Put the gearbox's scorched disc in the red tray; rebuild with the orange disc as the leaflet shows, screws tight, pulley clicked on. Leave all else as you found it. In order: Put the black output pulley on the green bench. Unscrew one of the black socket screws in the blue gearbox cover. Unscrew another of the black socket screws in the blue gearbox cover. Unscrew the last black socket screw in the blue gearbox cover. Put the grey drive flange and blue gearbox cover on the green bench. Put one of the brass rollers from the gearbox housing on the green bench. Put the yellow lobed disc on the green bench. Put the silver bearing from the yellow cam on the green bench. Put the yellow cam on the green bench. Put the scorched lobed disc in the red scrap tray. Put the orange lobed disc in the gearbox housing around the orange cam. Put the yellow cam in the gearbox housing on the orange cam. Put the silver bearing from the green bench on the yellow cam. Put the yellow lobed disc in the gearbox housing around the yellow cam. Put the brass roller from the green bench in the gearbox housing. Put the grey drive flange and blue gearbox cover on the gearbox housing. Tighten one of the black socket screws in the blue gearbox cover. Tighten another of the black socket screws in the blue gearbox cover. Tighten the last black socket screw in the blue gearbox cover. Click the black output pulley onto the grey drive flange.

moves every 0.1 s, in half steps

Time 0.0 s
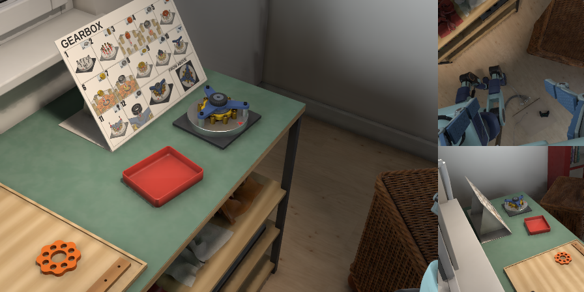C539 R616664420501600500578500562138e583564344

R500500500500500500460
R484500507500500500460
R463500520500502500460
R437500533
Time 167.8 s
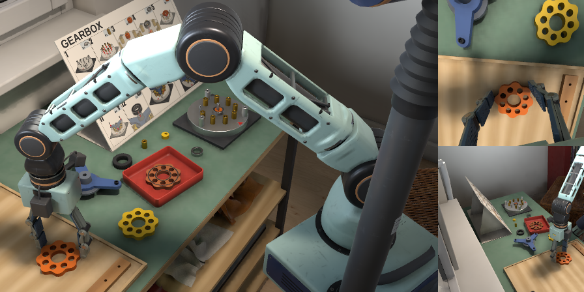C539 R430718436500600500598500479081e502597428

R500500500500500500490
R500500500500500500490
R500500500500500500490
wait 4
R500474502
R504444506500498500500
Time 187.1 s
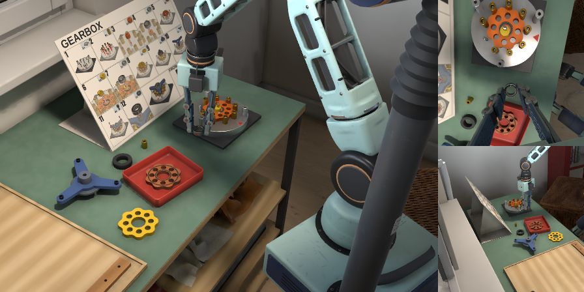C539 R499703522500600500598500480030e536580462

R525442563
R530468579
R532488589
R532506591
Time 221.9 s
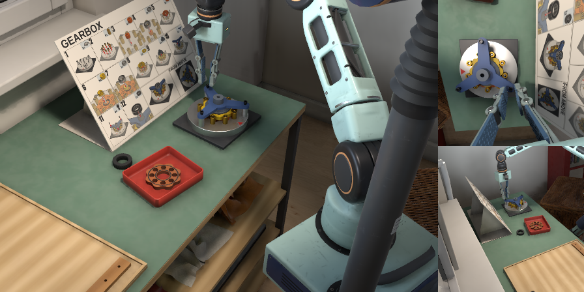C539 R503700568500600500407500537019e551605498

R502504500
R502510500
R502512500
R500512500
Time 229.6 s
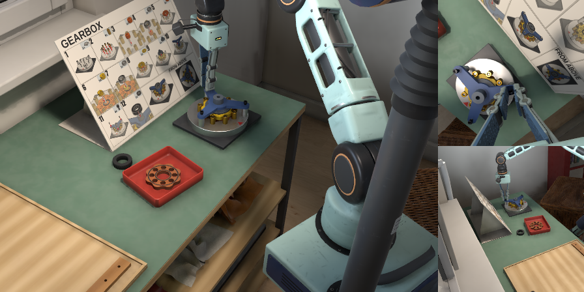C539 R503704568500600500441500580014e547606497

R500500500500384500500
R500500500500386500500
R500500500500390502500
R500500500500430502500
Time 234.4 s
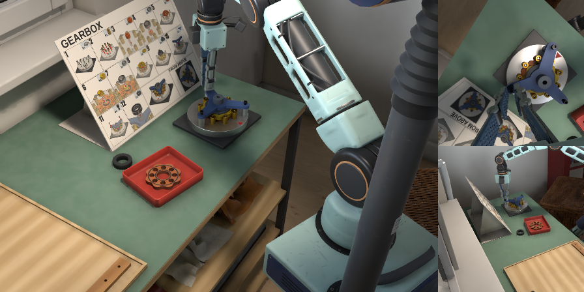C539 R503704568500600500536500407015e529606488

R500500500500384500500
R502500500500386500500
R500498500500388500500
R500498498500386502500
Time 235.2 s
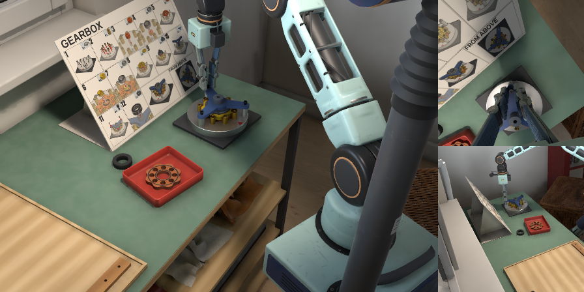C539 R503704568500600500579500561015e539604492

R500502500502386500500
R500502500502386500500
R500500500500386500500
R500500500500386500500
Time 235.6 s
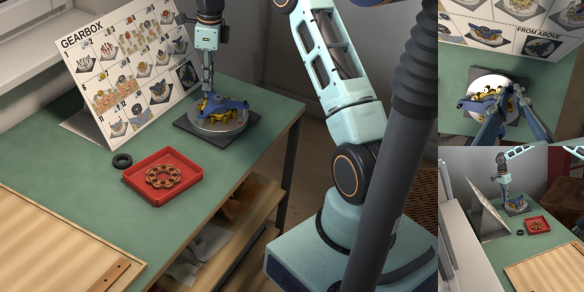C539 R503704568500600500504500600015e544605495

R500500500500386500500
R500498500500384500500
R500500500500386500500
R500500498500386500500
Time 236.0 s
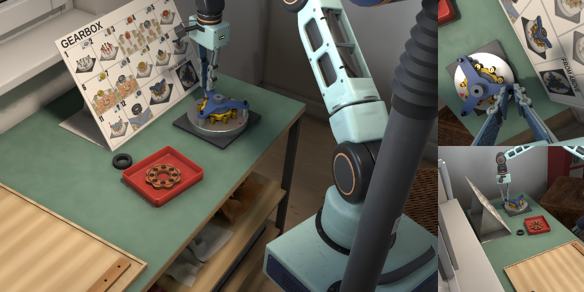C539 R503704568500600500426500567015e548606497

R500500498500386500500
R500500500500390500500
R500500500500424500500
R500500502500470500485
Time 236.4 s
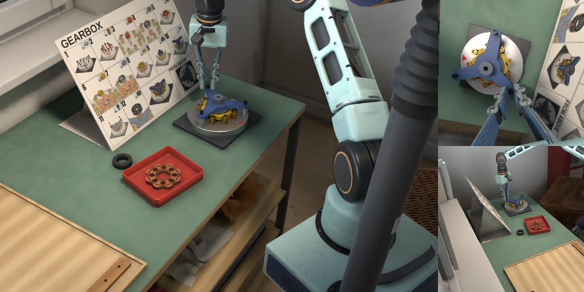C539 R503704568500600500400500510015e552607500

hold
R500500500
hold
R498500500500504502500
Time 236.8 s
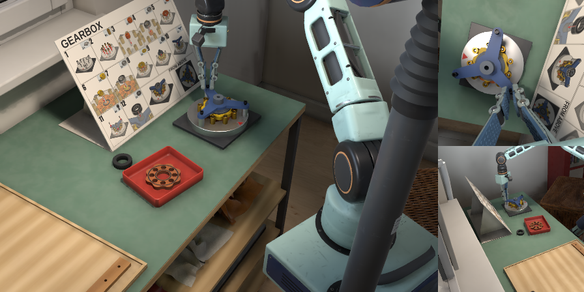C539 R504704568500600500400500507009e552607500

R498500500500540502500
R498500500500586500500
R498500500500608500500
R498500500500614500500
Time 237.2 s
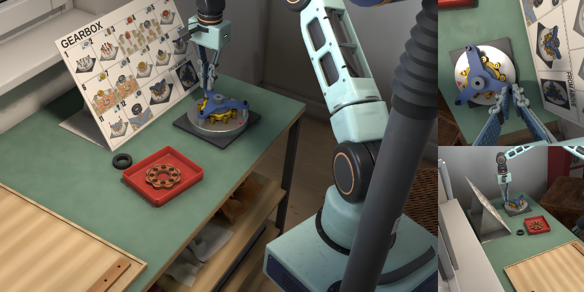C539 R504704568500600500424500565009e550606498

R498500500500616500500
R498500500500614500500
R498500500498614500500
R498500500498614500500
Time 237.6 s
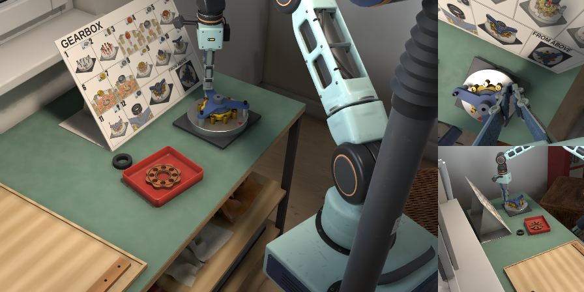C539 R504704568500600500501500600009e545605496

R498500500500614500500
R498500500500614498500
R498500500500616500500
R498500500500616500500
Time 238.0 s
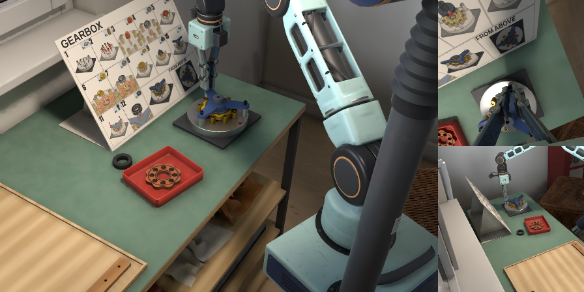C539 R504704568500600500578500563008e540604493

R498500500500614500500
R498500500498614500500
R498500500500614500500
R498500500500614500500
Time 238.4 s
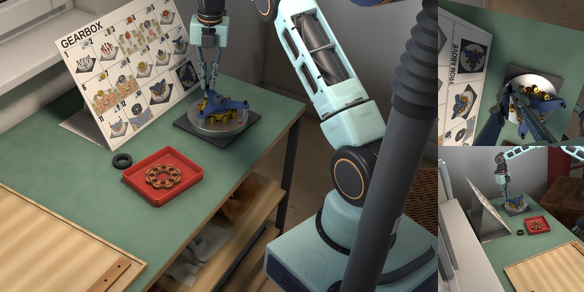C539 R504704568500600500598500481008e535605491

R498500500500614500500
R498500500500614500500
R498500500500614500500
R498500500500614500500
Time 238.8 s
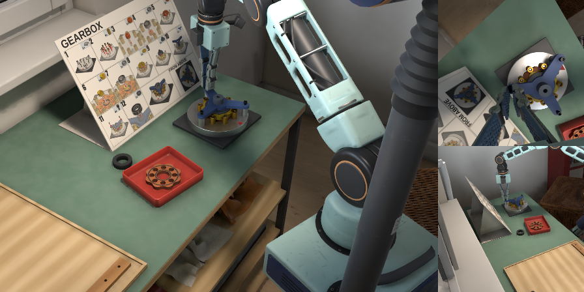C539 R504704568500600500558500418008e530606488

R498500500500614500500
R498500500500614500500
R498500500500614500500
R498500500500612500500
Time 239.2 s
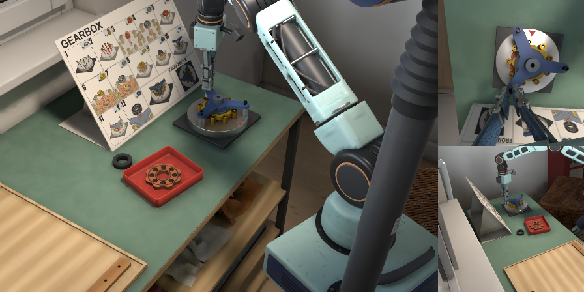C539 R504704568500600500465500406008e525607486

R498500500500576500500
hold
R498500502500504500500
hold
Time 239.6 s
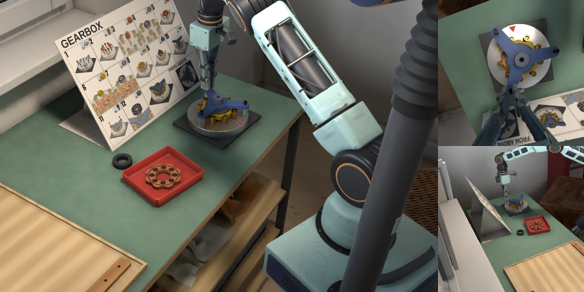C539 R504704568500600500444500417008e523608485

R500500500500500500500
hold
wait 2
R500500500500500500515
R500500500500500500506
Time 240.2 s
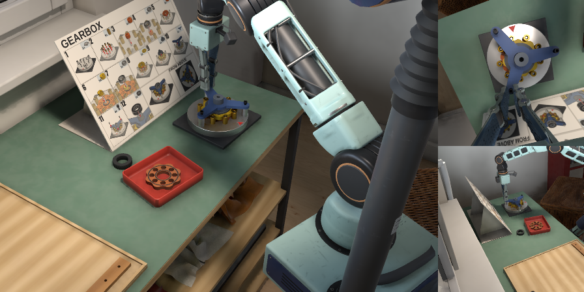C539 R503704568500600500443500418012e523608485

R500500500500498500500
R500502500500468500500
R500500500500422500500
R500500500500394500500
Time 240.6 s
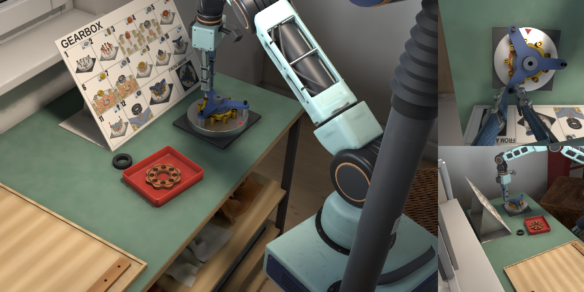C539 R503704568500600500479500402015e525608486

R500500502500386500500
R500500502500386500500
R500500500500384502500
R500500498500384502500
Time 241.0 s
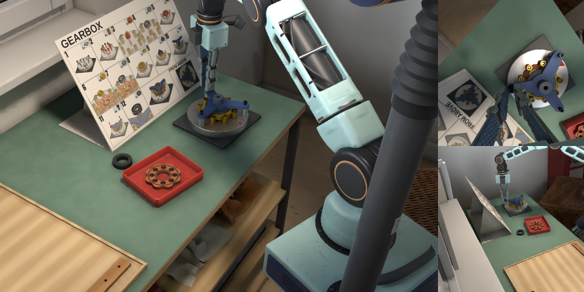C539 R503704568500600500562500421015e530606488

R502500500500386500500
R500500500502386500500
R500498500500386500500
R500498500500386500500
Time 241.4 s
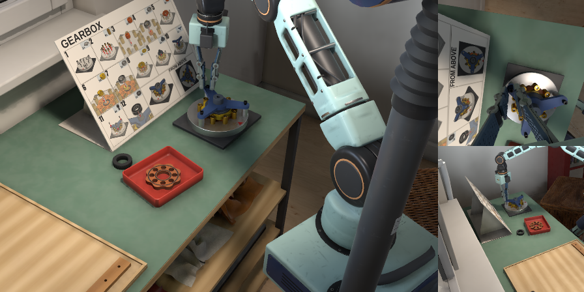C539 R503704568500600500599500486015e535605490

R500502500500386500500
R500500500500388500500
R500500500500386500500
R502500500500384500500
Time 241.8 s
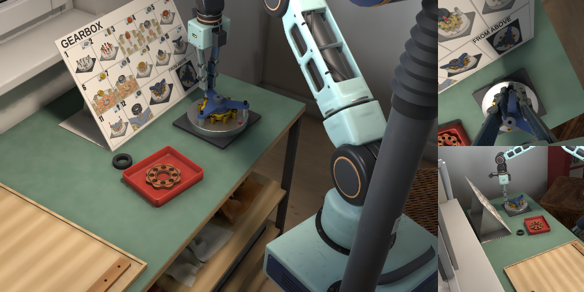C539 R503704568500600500567500574015e540605493

R500500498500386500500
R500500500500386500500
R500502500500386500500
R500500500500386502500
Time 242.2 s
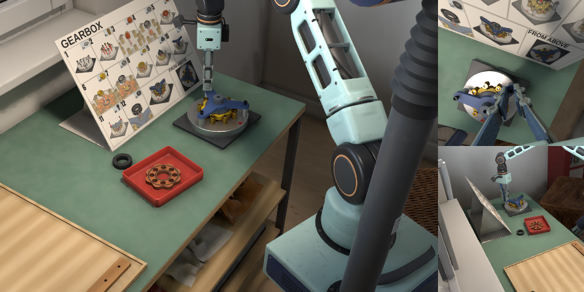C539 R503704568500600500486500599015e544605495

R500500500500384502500
R500500500500386500500
R500500500500384500500
R500500500500384500500
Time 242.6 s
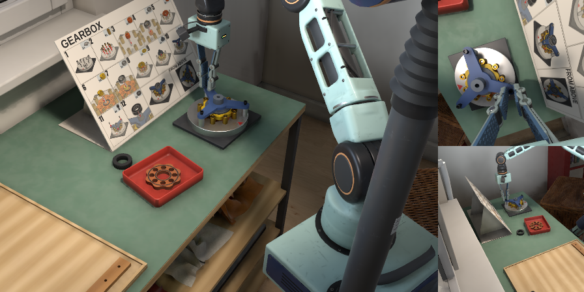C539 R503704568500600500421500562015e549606498

R500500500502388500500
R500500500500418500500
R500498500500462500485
hold
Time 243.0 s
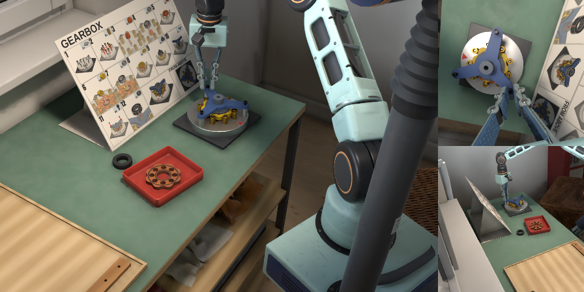C539 R503704568501600500400501507010e552607500

hold
hold
hold
R498500500500530500500
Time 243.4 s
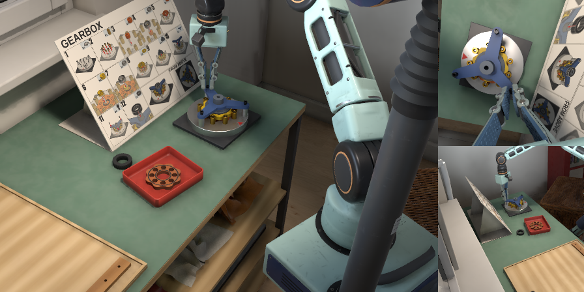C539 R504704568501600500401500510008e552607500

R498500500500578500500
R498500500500606500500
R498500500500614500500
R498500500500614500500
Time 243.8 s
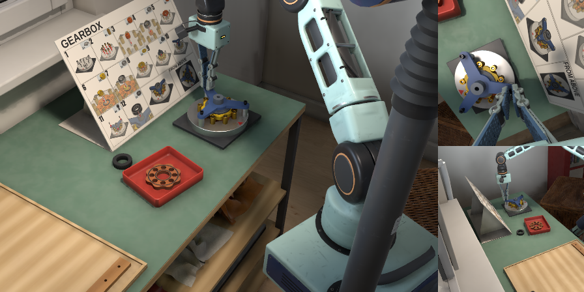C539 R504704568500600500437500578008e549606498

R498500500500614500500
R498500500500614500500
R498500500500614500500
R498500500500616500500
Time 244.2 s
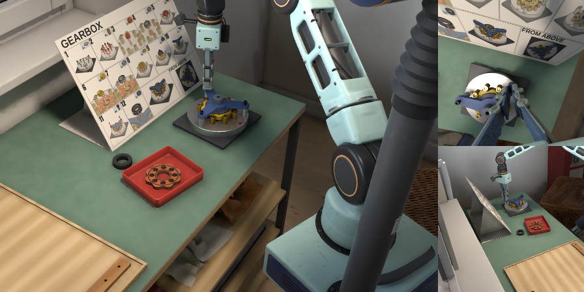C539 R504704568500600500519500598008e544605495

R498500500500616500500
R498500500500614500500
R498500500500614500500
R498500500500614500500
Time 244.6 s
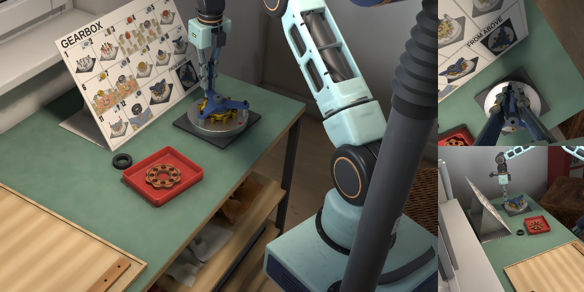C539 R504704568500600500587500549008e539604492

R498500500500614500500
R498500500498616500500
R498500500498614500500
R498500500500614500500
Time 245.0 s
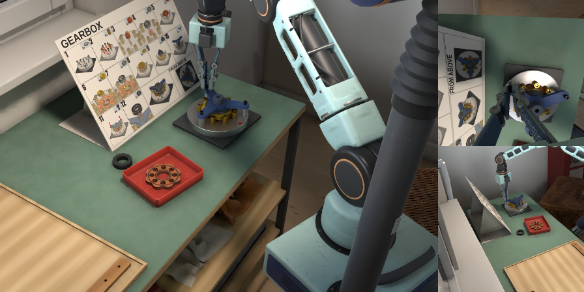C539 R504704568500600499594500465008e534605490

R498500500500614500500
R498500500500616500500
R498500500500614500500
R498500500500614500500
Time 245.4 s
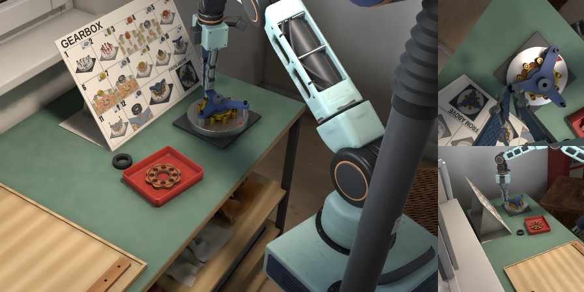C539 R504704568500600500533500405008e529606488

R498500500500614500500
R498500500498614500500
R498500500498614500500
R498500500500584498500
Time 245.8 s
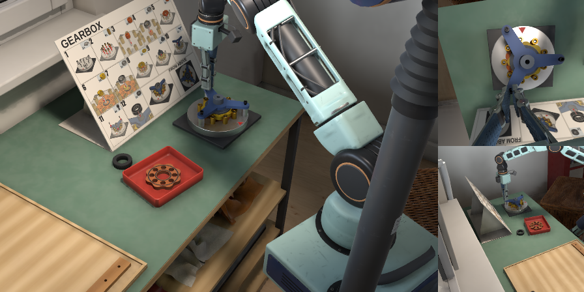C539 R504704568500600500451500413008e525608486

R498500500500538498500
hold
hold
R498502500500498502514
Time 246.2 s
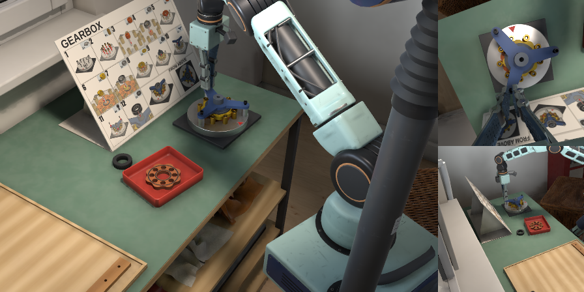C539 R504704568501600500443500418008e523609485

R498502500500498502507
hold
hold
R502500500500488500500
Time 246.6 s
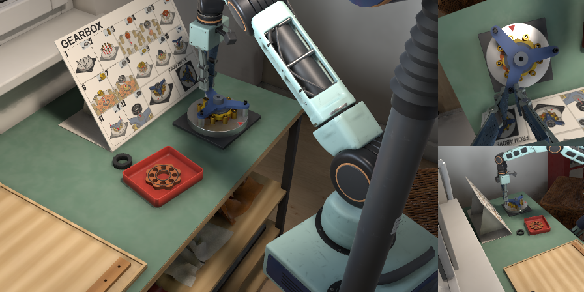C539 R503704568500600500445500417015e523608485

R502500500502446500500
R502500500502406500500
R502500500500388500500
R500500502500386500500
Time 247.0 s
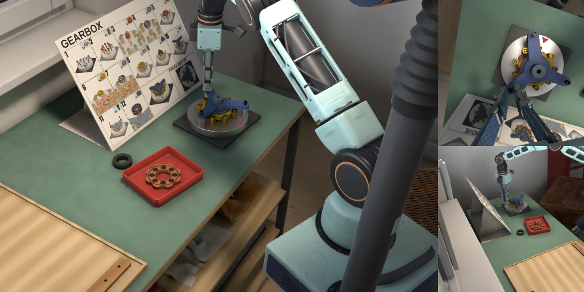C539 R503704568500600500500500400015e527607487

R500500500502386500500
R500500500502386500500
R500500500500386500500
R500500502500386500500
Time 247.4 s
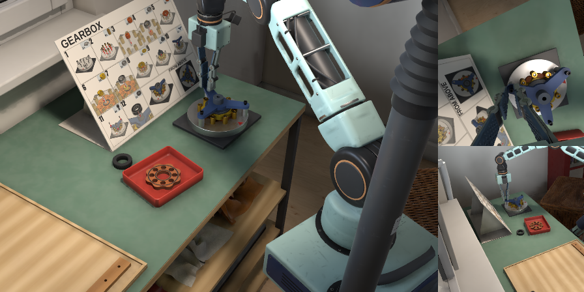C539 R503704568500600500584500445015e532605489

R500500500500386500500
R500498498500386500500
R500498500500386500500
R500500500500386500500
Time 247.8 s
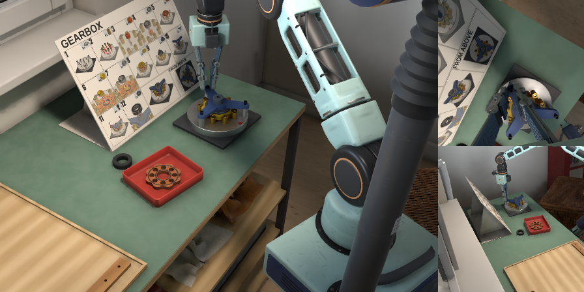C539 R503704568500600500596500528015e537604491

R500502500500386500500
R500500500500384500500
R500500500500386500500
R500500500500386500500
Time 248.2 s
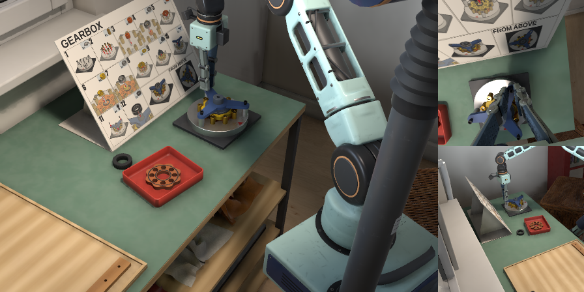C539 R503704568500600500539500592015e542605494

R500500500500386500500
R500500500500386500500
R500500498500386500500
R500500500500386500500
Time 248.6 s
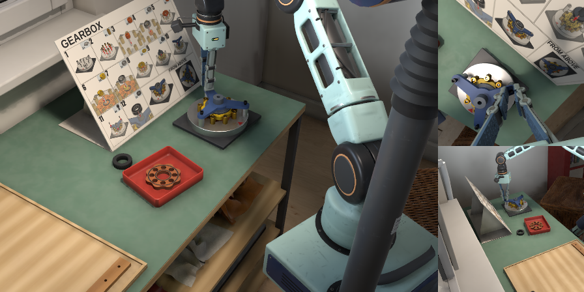C539 R503704568501600500455500589015e546605496

R500500500500386502500
R500500500500386502500
R502500500500386500500
R500500500500396500500
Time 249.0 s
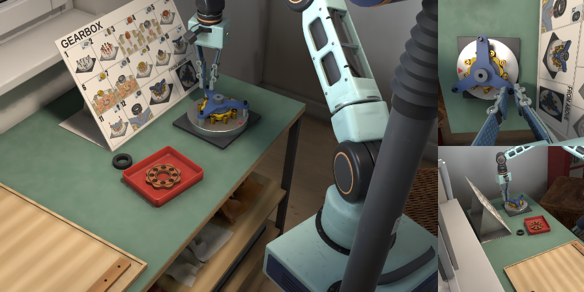C539 R503704568500600500403500524015e551607499

R500500500500438500500
R500500500500482500485
hold
hold
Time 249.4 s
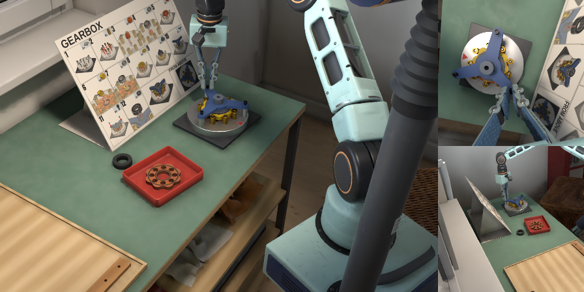C539 R504704568500600500400500507008e552608500

hold
R498500500500510500500
R498500500500550500500
R498500500500590500500
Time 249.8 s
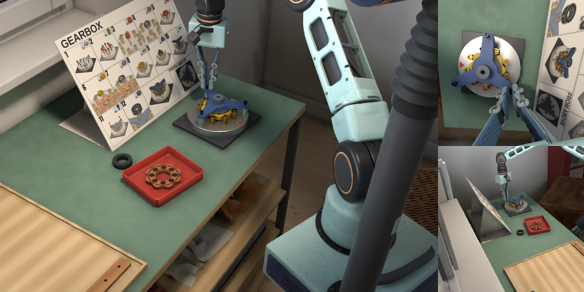C539 R504704568500600500405500533008e552607499

R498500500500606500500
R498500500500606500500
R498500500500608500500
R500500500500608500500
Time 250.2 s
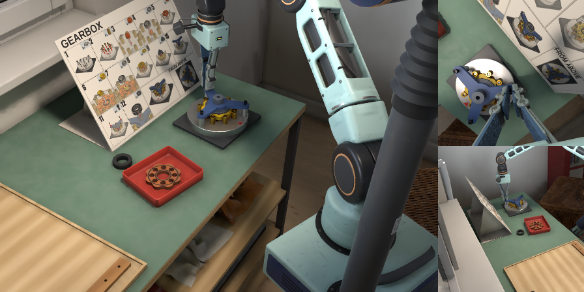C539 R504704568500600500459500591008e547605497

R500500500500606498500
R498500500500610498500
R498500500500608500500
R500500500500608500500
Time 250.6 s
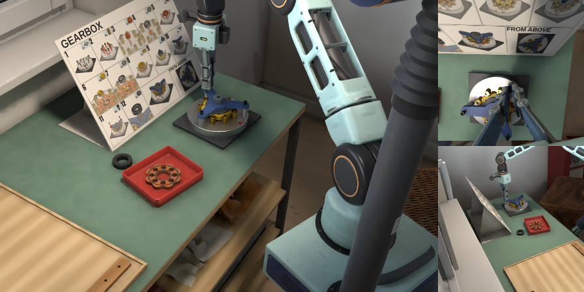C539 R503704568500600500540500592008e543604494

R500500500500608500500
R498500500500608500500
R498500500498608500500
R498500500498606500500
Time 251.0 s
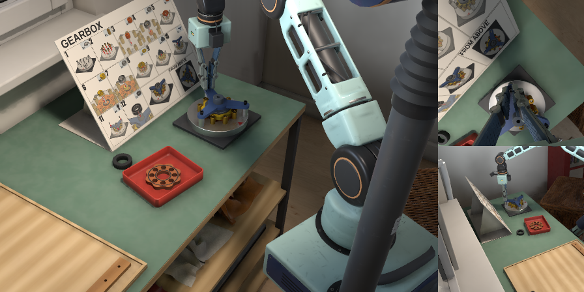C539 R504704568500600500590500543008e538605492

R498500500500608500500
R498500500500608500500
R498500500500608500500
R498500500500608500500
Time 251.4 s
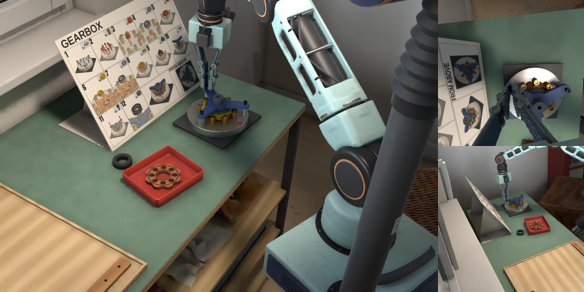C539 R504704568500600500593500462008e533605490

R498500500500608500500
R498500500500608500500
R498500500500608500500
R498500500500608500500
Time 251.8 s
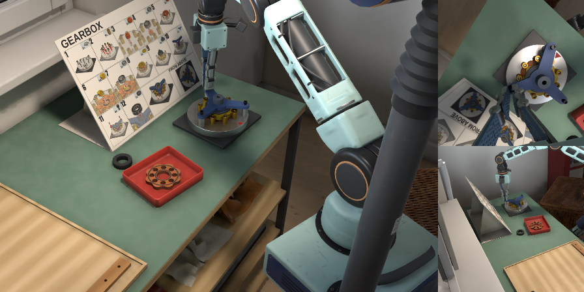C539 R504704568500600500526500403008e529606487

R498500500500608500500
R498500500500596500500
R498500500500558500500
R498500500500520500500
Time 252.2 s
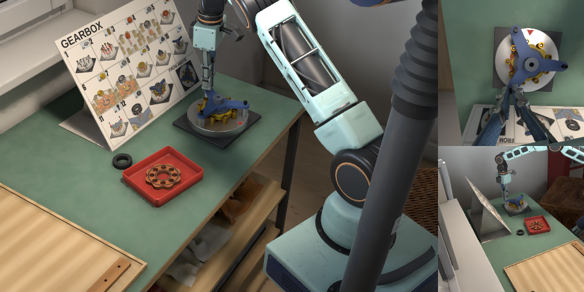C539 R504704568500600500471500404008e525607486

hold
hold
R498500500500498500514
R498500500500498500511
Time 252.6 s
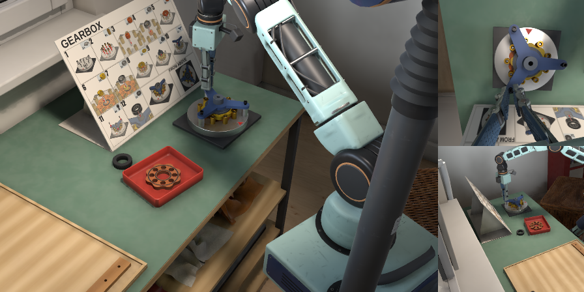C539 R503704568500600500470500405016e525607486

hold
hold
hold
hold
R500500500500500500481
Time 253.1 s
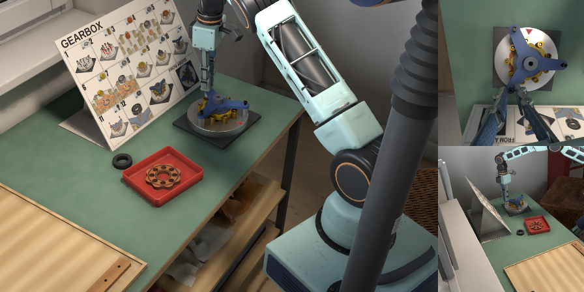C539 R503704568500600500470500405019e525607486

hold
hold
R500500500
R500500500500508500500
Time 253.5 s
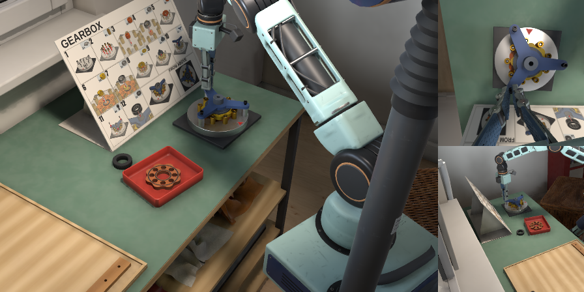C539 R503704568500600500470500405008e525607486

R500500500500542500500
R500500500498568500500
R500500500498548500500
hold
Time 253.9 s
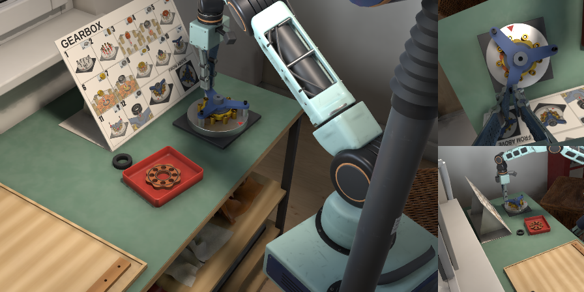C539 R503704568500600500440500420008e523609485

hold
R500500500500500500514
R500500500500500500510
hold
